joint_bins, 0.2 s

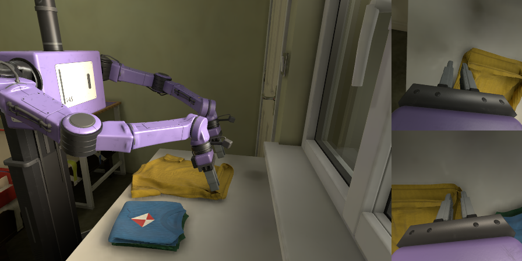R joints 66 14 103 64 -106 -91 -106, 650 -79 815, 35 -9 -93, 5 -99 11, 22. L joints 72 35 93 76 -93 -71 -116, 648 169 817, 35 -11 -93, -3 -99 10, 20. Torso joints 745. Base. Camera 723 -786 1258, -18 93 -33, 98 20 1

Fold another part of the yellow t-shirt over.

126 144 136 153 143 116 136 61 130 141 132 145 142 114 131 55 127 128 128 128
